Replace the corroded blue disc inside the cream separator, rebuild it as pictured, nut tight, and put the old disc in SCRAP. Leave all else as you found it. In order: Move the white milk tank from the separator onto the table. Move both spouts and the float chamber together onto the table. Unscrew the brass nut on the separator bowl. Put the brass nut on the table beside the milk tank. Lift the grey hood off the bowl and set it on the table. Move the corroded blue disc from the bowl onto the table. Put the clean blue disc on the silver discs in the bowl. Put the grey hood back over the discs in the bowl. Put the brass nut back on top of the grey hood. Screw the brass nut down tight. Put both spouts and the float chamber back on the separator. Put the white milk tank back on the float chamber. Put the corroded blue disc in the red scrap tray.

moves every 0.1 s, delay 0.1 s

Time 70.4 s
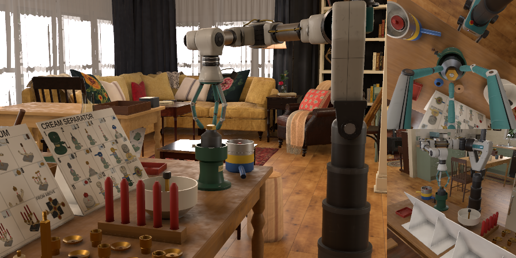C509 R514564672500600500465500406050t500469699i527515700m472516699e565484744

Rt500505500i495497500m504498500
Rt500511500i490494500m508495500
Rt500511500i490494500m510494500
Rt500511500i490494500m510494500
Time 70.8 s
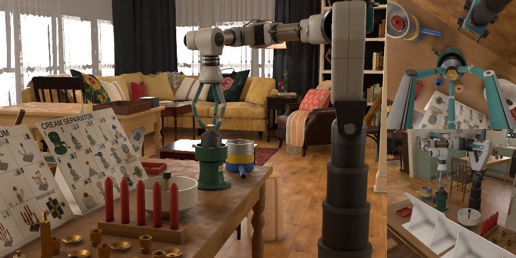C509 R514564672500600500465500406029t500480699i518510700m481511699e565484744

Rt500503499i494497498m505497498
Rt500510496i485491494m514492494
Rt500517493i476486489m523487490
R501499498500498500500t500518493i475486488m525486489
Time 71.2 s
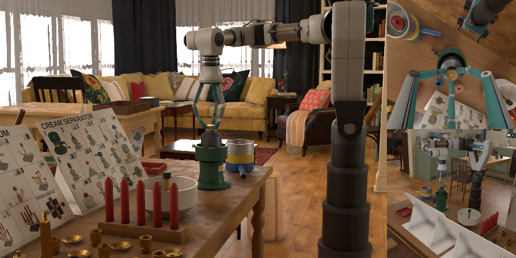C509 R514564672500600500465500406025t500483699i516509699m483510699e565484744

R501498498500494500500
R500498498500488500500i475485488m525486489
R500498499500482500500t500518494i475485489m526486489
R500498499500476500500t500519493
